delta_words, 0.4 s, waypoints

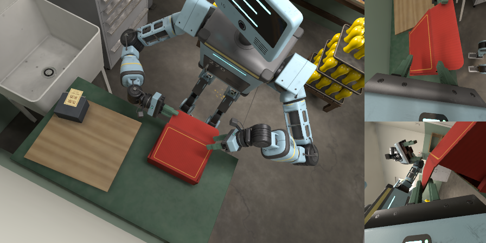R 122 929 403, 90 0 -43, -17 92 -36, 16. L 280 878 264, -66 75 6, 58 46 67, 62. Base. Camera 1137, 15 92 37, 99 -17 0

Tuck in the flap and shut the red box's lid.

R down 20 tipnear 22 tipleft 11 close 3 L left 64 down 7 away 65 tipnear 3 ccw 17 tipright 9 B500500500
